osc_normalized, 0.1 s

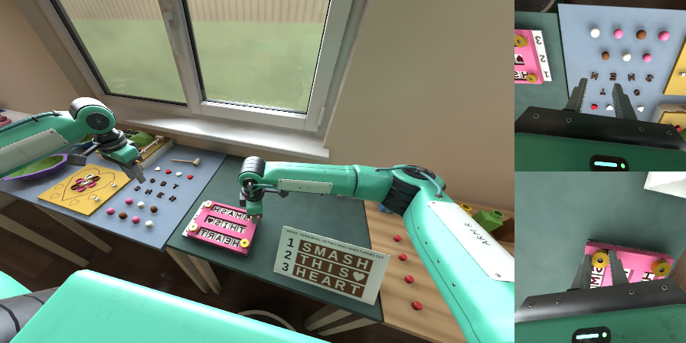R 459 104 54, -1 -1 -100, -96 -28 1, 26. L 431 490 192, 1 0 -100, 21 98 1, 40. Base. Camera 135 21 586, 71 16 -69, 22 -97 0

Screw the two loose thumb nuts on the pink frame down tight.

[0.000, 0.000, 0.000, -0.003, -0.003, -0.326, 0.70, 0.000, 0.000, 0.000, 0.000, 0.000, 0.000, 0.27, 0.000, 0.000, 0.000]
